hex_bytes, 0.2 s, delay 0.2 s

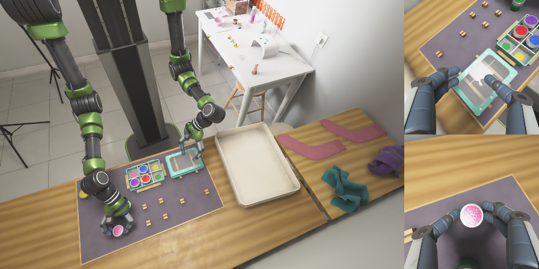R -315 906 124, -8 78 -62, -99 -14 -4, 39, tips 0 -29 145, 12 27 146, -12 28 147. L -34 831 432, -16 82 -55, -88 13 45, 45, tips 0 32 145, 12 -30 146, -12 -30 146. Base. Camera 1751, 2 84 55, 100 -3 0

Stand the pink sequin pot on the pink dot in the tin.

7F58106A37D37F3839DB78008008008007EB7F88007E67FE800800800800800800A3A800800800800800800800800800800800800
